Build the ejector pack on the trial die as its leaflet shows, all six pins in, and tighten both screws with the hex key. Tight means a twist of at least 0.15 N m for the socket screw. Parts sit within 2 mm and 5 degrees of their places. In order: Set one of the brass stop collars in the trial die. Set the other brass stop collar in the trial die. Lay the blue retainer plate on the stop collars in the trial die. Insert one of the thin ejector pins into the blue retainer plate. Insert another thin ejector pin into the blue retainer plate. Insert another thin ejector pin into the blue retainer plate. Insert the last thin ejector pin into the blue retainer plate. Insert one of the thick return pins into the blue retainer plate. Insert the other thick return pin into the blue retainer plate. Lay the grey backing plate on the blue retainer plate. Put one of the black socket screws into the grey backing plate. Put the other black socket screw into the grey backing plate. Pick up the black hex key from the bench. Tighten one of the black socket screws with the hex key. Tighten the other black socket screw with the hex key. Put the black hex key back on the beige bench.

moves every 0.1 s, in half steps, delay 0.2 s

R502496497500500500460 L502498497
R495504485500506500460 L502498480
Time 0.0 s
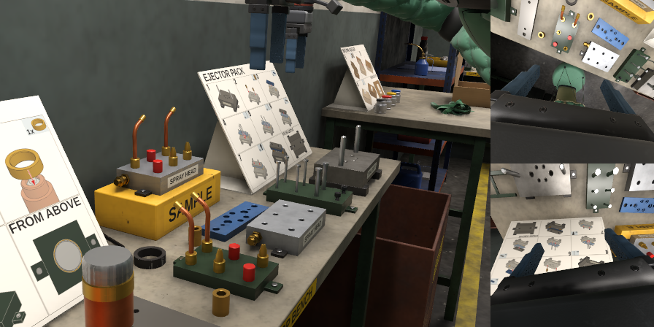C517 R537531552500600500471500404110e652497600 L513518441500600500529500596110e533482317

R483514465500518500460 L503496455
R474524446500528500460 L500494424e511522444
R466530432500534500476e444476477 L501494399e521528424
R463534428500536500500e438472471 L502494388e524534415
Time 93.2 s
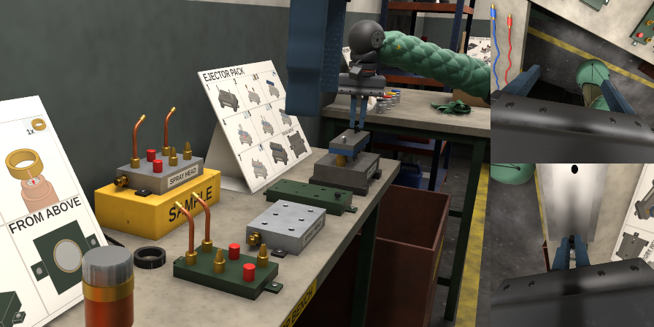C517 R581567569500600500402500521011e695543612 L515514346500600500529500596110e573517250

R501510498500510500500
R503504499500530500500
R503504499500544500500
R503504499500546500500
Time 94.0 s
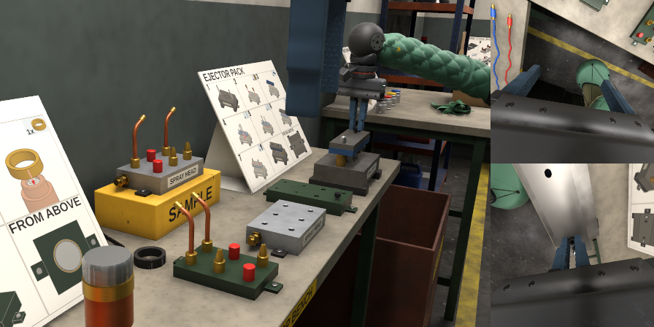C517 R581568569500600501418500557011e695544612 L515514346500600500529500596110e573517250

hold
hold
R501484498e493486500
R500464496e488476500
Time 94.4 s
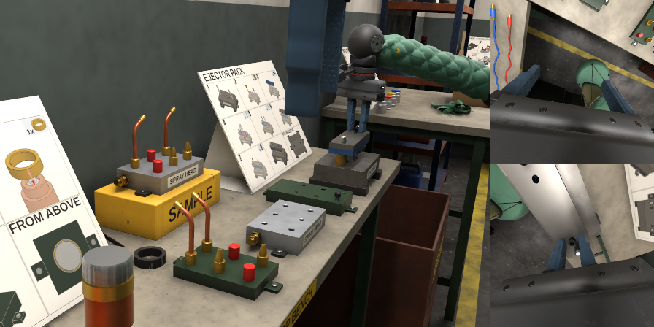C517 R581569569500600501426500567023e695544612 L515514346500600500529500596110e573517250

R497454485500498500500e481468501
R489462466500492500500
R480478442500486500505
R471492418500482500500
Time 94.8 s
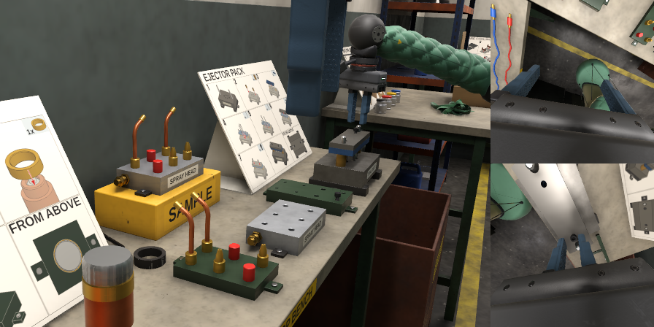C517 R580562567500600500425500566023e693541612 L515514346500600500529500596110e573517250

R467502405500478500500e432436498
R465504401500476500500e427430495
R466504399498476499500e420430491
R467504400497478501500e416436486
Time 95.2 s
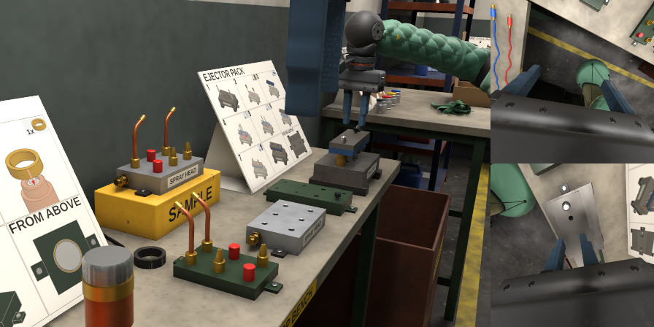C517 R574562550500600501416500555028e683530612 L515514346500600500529500596110e573517250

R466504402499478502500
R466504402499476502500
R467512405499478502500e404446474
R468524408499478502500e401452471
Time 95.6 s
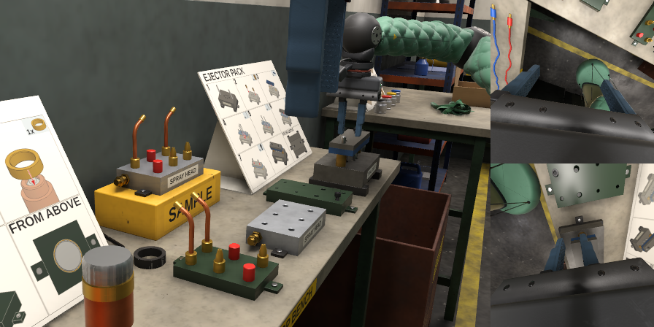C517 R566563528500600501408500540028e666516609 L515514346500600500529500596110e573517250

R471542418498480499500e407468474
R477564431498484499500e411490478
R486578453499488502500e429506487
R492584474e447520495
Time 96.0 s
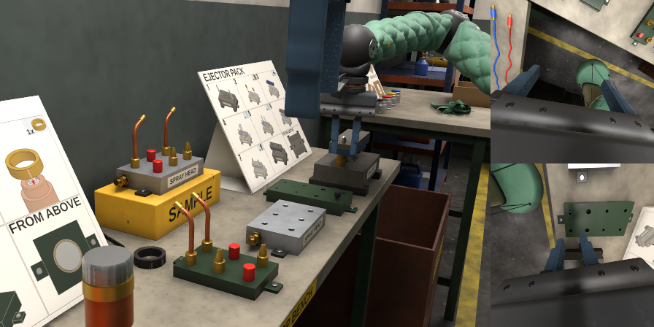C517 R560570510501600501403501525028e647506603 L515515345500600500529500596110e573517250

R499572490499498502500e465524501
R501554498e476522502
R502530501e486514501
hold
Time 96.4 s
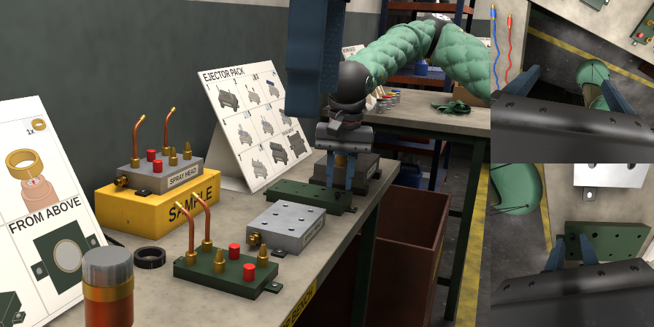C517 R558587504500600501402500521028e636509601 L515514346500600500529500596110e573517250

hold
R502498501
hold
hold
hold
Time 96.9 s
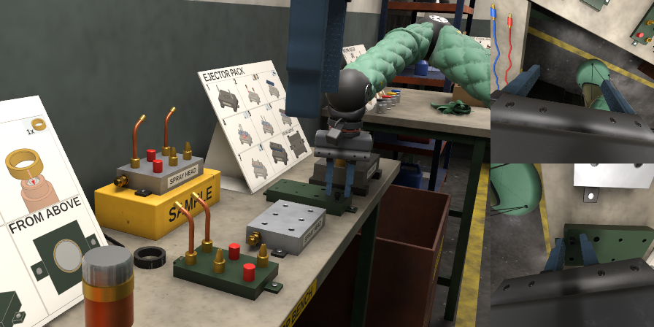C517 R558590504500600500402500521028e635510601 L515514345500600500529500596110e573517250

R503498502
hold
R502498504
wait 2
R503498499500498500472
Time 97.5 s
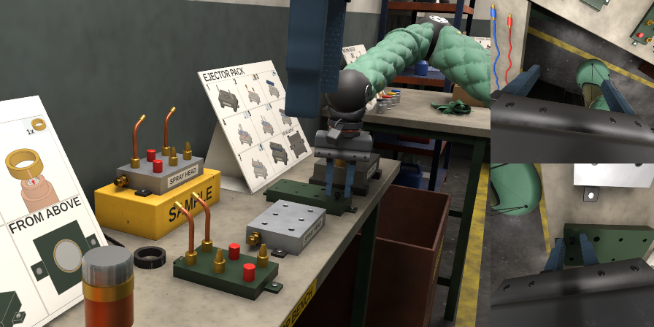C517 R558590504500600500402500521028e635511601 L515514345500600500529500596110e573517250

hold
hold
hold
hold
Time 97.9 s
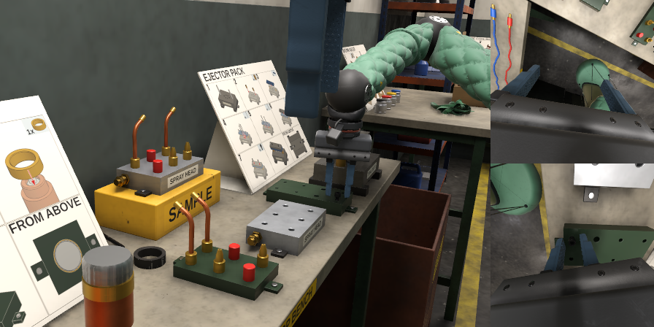C517 R558590504500600500402500520019e635511601 L515514345500600500529500596110e573517250

hold
R503494502
R503472502
R504446505
R508418518e530480501
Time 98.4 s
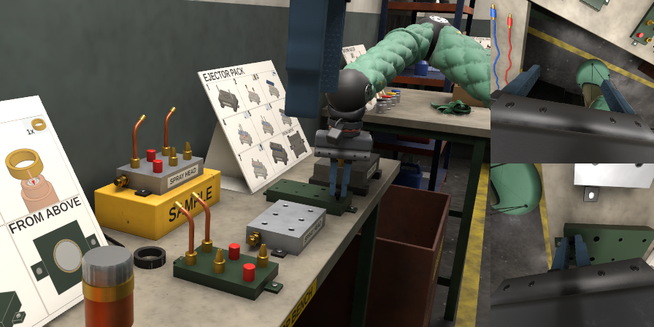C517 R558589504500600500402500520012e635511602 L515515345500600500529500596110e573517250

R511404537e547484506
R518410561e567500516
R526430582e578520522
R530448596e583534525
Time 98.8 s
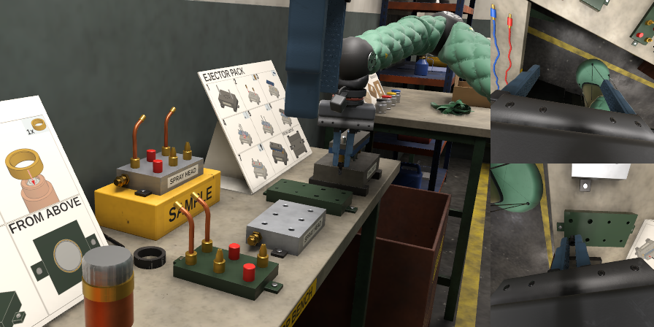C517 R559572510499600500402499520012e643507602 L515514345500600500529500596110e573517250

R532456601e581542524
R532460601e574544520
R530464600e570542515
R525482584
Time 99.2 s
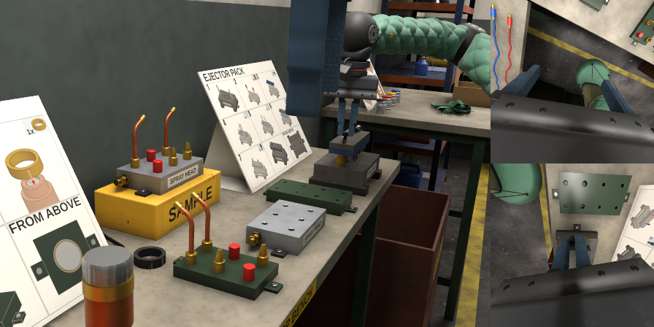C517 R565561530499600500402500520012e661514608 L515514346500600500529500596110e573517250

R520504565
R512524539
R504538516
R502538504
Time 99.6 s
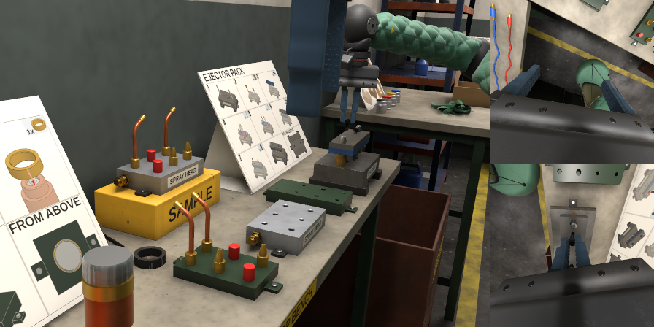C517 R569559546500600500402500520012e675524611 L515514346500600500529500596110e573517250

R503528499
R504512498
hold
hold
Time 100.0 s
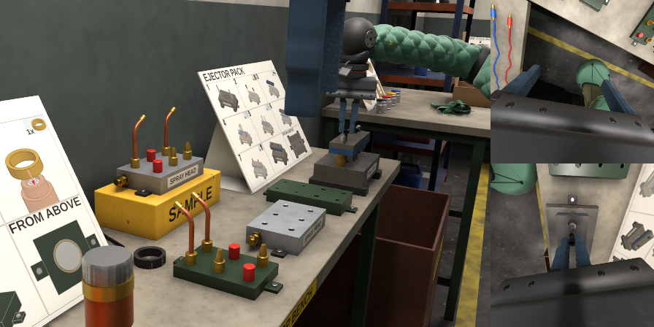C517 R569565547500600501402499520012e676528612 L515514346500600500529500596110e573517250

hold
R502496501
R503488502
R503486502
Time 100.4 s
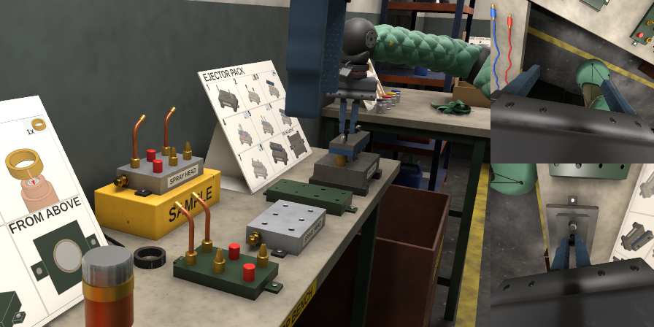C517 R569566547500600501402500520012e676528612 L515515345500600500529500596110e573517250

hold
hold
hold
hold
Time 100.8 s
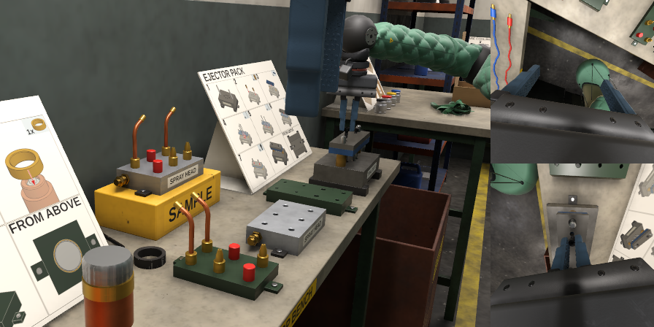C517 R570564547500600500402500520012e676528612 L515514346500600500529500596110e573517250

hold
R501498498
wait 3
R502502497
R502508497e494492499
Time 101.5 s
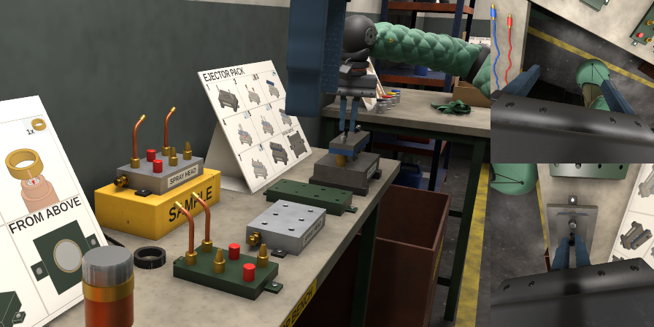C517 R569564547500600500402500520012e676527612 L515514346500600500529500596110e573517250

R502510497
R503508499
hold
R502500501
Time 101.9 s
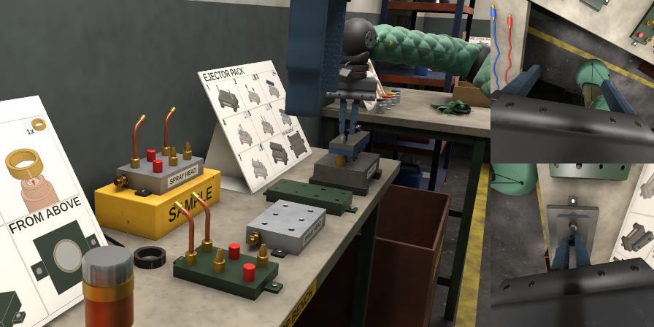C517 R569566546500600500402500520012e676527612 L515514346500600500529500596110e573517250

hold
hold
R503506499
R503514499500504500500
R502510501500520500500
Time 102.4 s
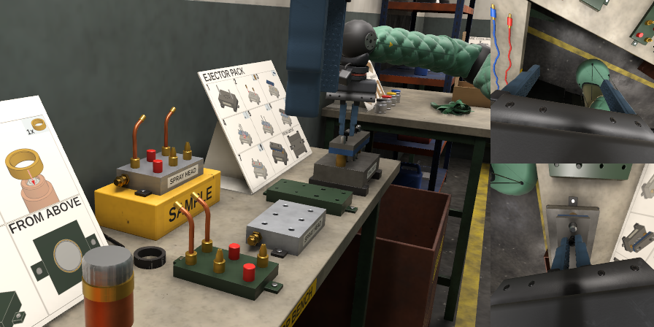C517 R569567546500600500402500520012e676527612 L515514346500600500529500596110e573517250

R502502501500538500500
R503498499499546502500
R503498499499546502500e497492498
R503498499500546500500
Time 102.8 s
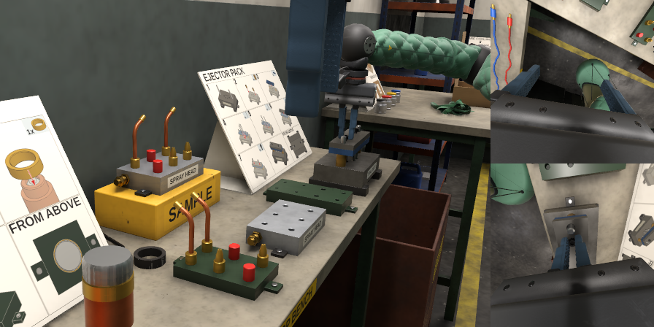C517 R569569546500600500408500539012e676528612 L515514346500600500529500596110e573517250

R503498499500542500511
R503498499500528500500
hold
hold
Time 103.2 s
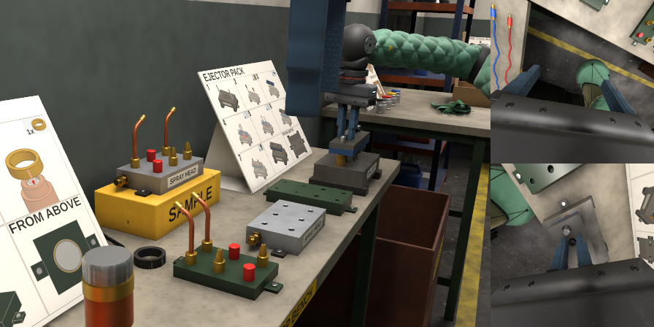C517 R569569546500600500424500565023e677527612 L515514346500600500529500596110e573517250

R501494498
R501474498
R496456495500498500500
R476458482500490500500
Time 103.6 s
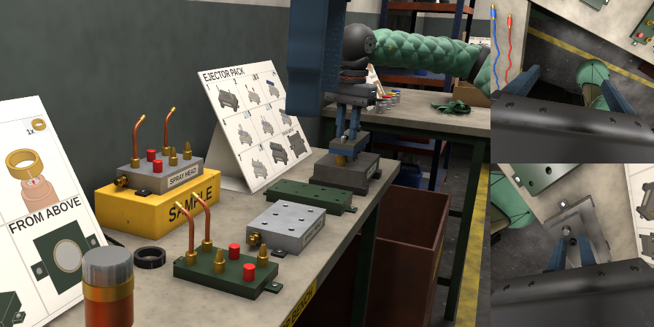C517 R569568546500600500426500567023e676527612 L515514346500600500529500596110e573517250

R455472462500482500500e434446487
R433490448500476500500e410436480
R420500438500470500500e394438476
R413506431500466500500e381444470
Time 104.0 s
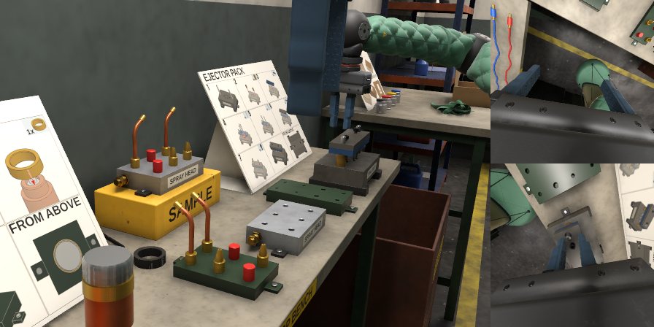C517 R562561541500600500420500560023e669520610 L515514346500600500529500596110e573517250

R414506432499468502500e384452465
R414504432499468502500
R416504433499468502500
R413506431499466502500
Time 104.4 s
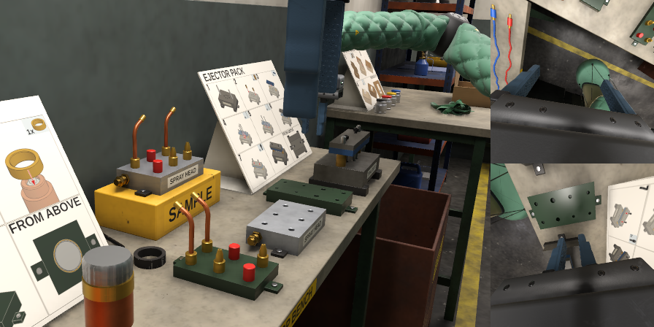C517 R544563526501600500408501540023e647508604 L515515346500600500529500596110e573517250

R413506434499466502500e387480451
R415504435499468502500e392482447
R413504434499468502500e391490444
R413506434499466502500e392498442
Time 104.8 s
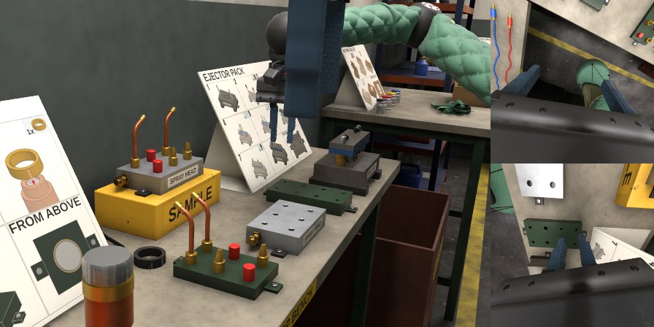C517 R525564511501600500401501516023e624502594 L515515345500600500529500596110e573517250

R415506435501466503500e396502440
R414506432501468503500e396508435
R415506435499468502500e402512434
R415504435499468502500e404516431
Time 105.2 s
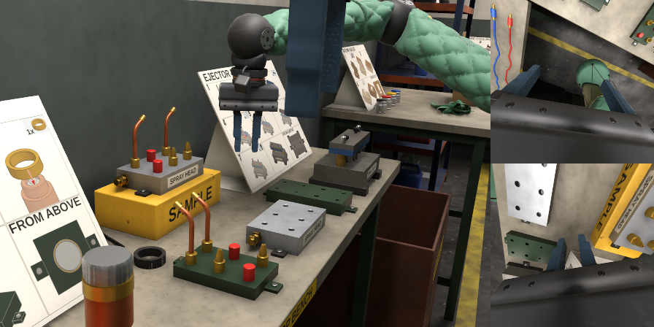C517 R506566496500600500400500491023e603500582 L515514345500600500529500596110e573517250

R415504435499468502500e406518427
R415506435499468502500e409520422
R413504434499466502500
R413504434501466503500
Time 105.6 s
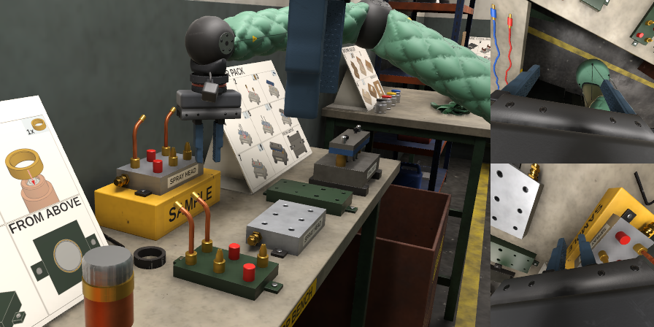C517 R488568482501600500405500468023e585502568 L515514345500600500529500596110e573517250

R414506437501468503500
R413508434501468503500
R417516436500468500500e423536402
R431538448500472500500
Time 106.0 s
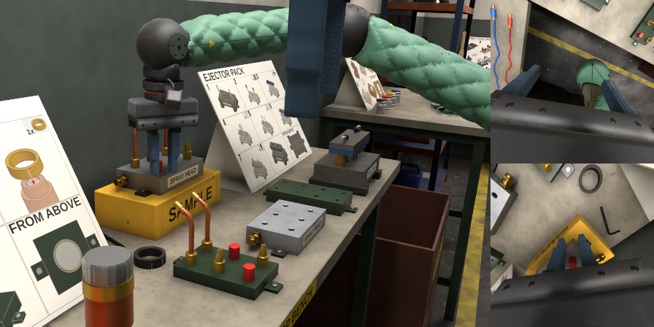C517 R469569467500600500416500446023e568506551 L515514345500600500529500596110e573517250

R447560460499478502500
R470562480501488503500
R488550493
R500526500
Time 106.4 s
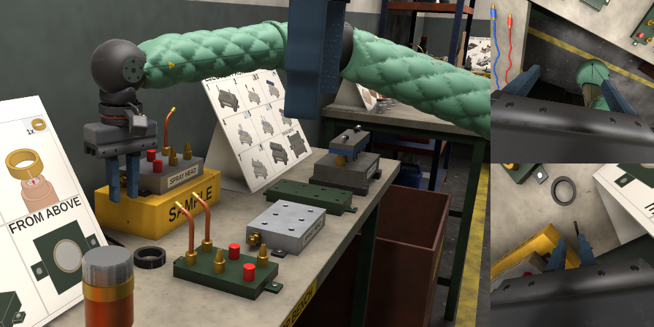C517 R455579456501600500427501431023e556514535 L515515345500600500529500596110e573517250

R503508502499500502500
hold
hold
hold
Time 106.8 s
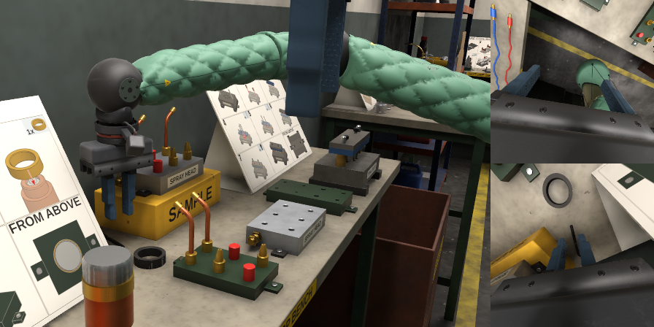C517 R454585455500600500428500431023e554518534 L515514345500600500529500596110e573516250

hold
R502496504
hold
hold
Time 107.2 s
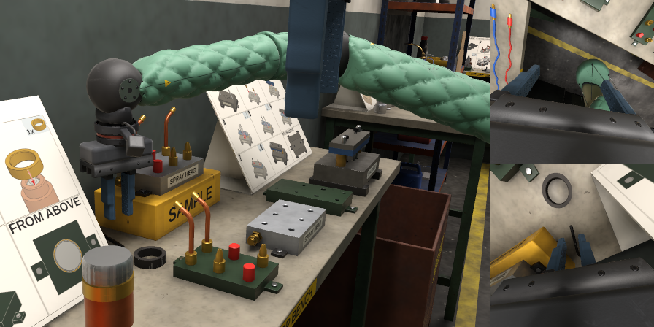C517 R454585455500600500428500431023e554518534 L515515345500600500529500596110e573517250

R503496502
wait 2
R503520502
R501542503
R500556504
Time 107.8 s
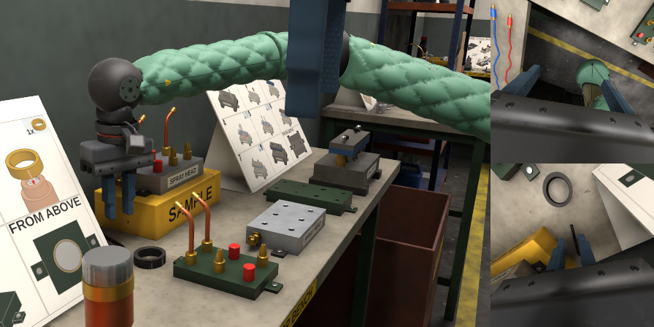C517 R454585456500600500428500431023e554518534 L515515345500600500529500596110e573517250

R501552503e485532487
R503540502
R504526500
R503512502
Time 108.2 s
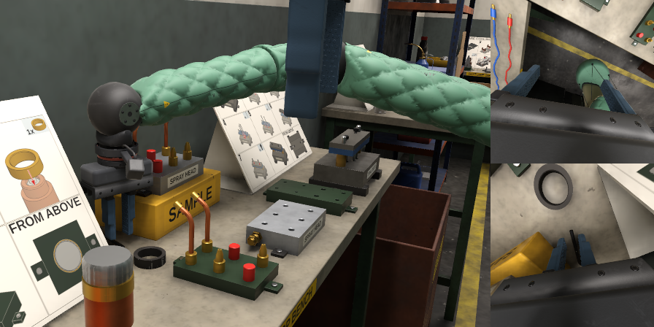C517 R454595456500600500428500431023e553523535 L515515345500600500529500596110e573517250

hold
hold
R502498501500500500477
hold
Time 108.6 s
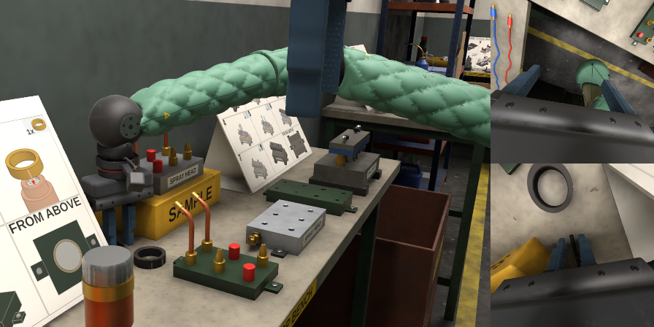C517 R454599456500600500428500431023e553524535 L515514345500600500529500596110e573517250

hold
hold
hold
hold
R503494502
